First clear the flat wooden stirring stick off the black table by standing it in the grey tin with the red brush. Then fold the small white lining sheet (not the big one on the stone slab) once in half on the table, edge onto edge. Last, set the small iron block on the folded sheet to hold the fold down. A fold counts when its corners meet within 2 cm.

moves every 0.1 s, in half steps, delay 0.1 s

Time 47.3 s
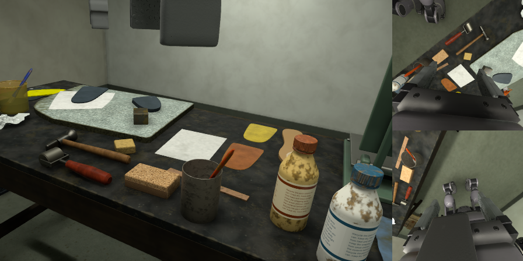C522 R499502303500600501534501406094e511457233 L456510403500600500465500594094e385465398

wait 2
L502504502498494498500
L504510506496484496500
L507516513494476494500
L511520515493466491500
L513526517491456489500e491530511
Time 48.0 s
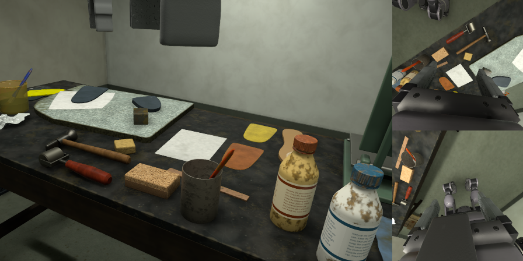C522 R499502303500600501534501406094e511457233 L457512404503600498456503590094e384467399

L517534519489450487500e491538513
L523540520485444487500e493544515
L527546520481438489500e495546516
L531550518479434488500e499550516
L535554515475430490500e499550514
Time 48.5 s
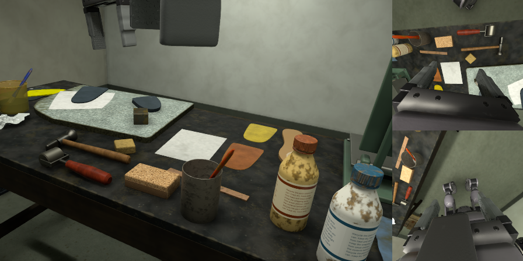C522 R499502303500600501534501406094e511457233 L462522409517598490420520557094e382477403

L539556511473428492500e505552514
L544558507470428494500e511556515
L550558500468430494500e515552513
L553558494466434495500e519550513
L553556488466436499500e523548510
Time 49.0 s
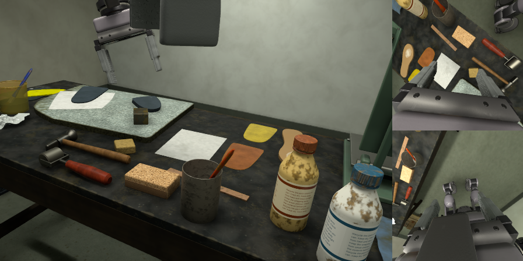C522 R499502303500600501534501406094e511457233 L473538411534592481406532489094e384492407

L555552484466440499500
L554550480466446501500
L552542476468450502500e530536506
L548538476472456504500e530524506
L544532475476462504500
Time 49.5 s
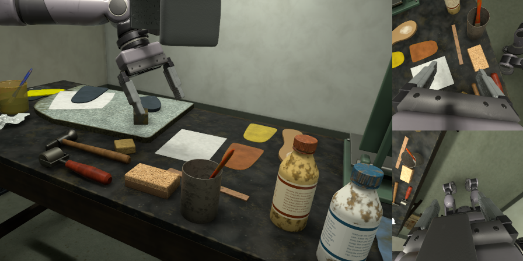C522 R499502303500600501534501406094e511457233 L488552406546585474427519434094e391505409

L538526477478468502500
L530522478482474503500
L523516482486482503500e518510501
L517512487490488501500e512504501
L511506493494492500500e506502500
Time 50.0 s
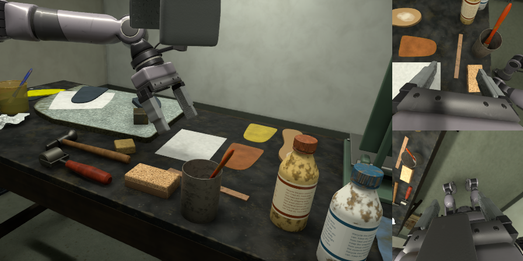C522 R499502303500600501534501406094e511457233 L498558400550582472448502414094e398510410

hold
hold
hold
L500508502500500500460
L500520502500500500460
L500538500500500500460
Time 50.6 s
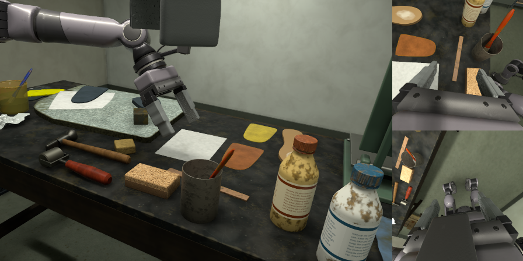C522 R499502303500600501534501406094e511457233 L499560400552581471451500413094e399510410

L500554500
L500564500500500500460
L500566500500500500479
L500554500
L500540500
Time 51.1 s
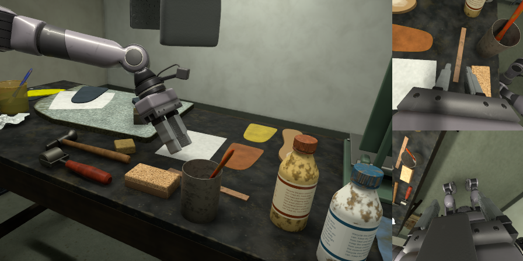C522 R499502303500600501534501406094e511457233 L499574400552581471451500413033e400515409

L498526500
L500516500
L500508500
hold
hold
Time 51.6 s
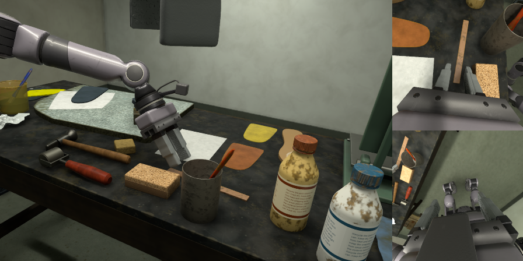C522 R499502303500600501534501406094e511457233 L499581400552581471451500413033e401517409

hold
L500502500
L500506498
L500510496
L498512496
L498512498
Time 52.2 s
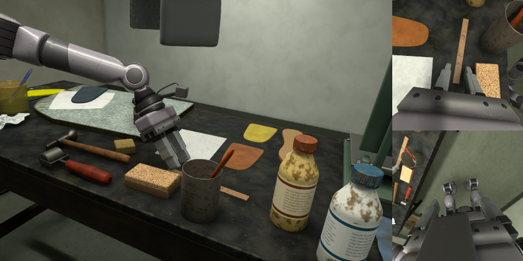C522 R499502303500600501534501406094e511457233 L499582399552581471451500413033e401518409

L500510498
L500510496
L500510498
L500512500
L500512500
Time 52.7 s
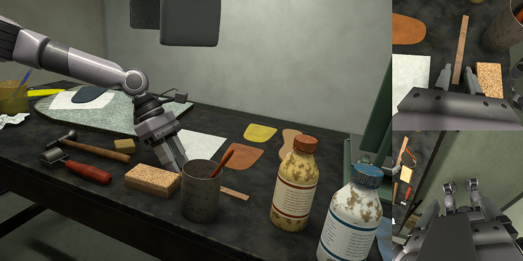C522 R499502303500600501534501406094e511457233 L499585399552581471451500413033e402519409

L498512500
L498512500
L500500500
hold
hold
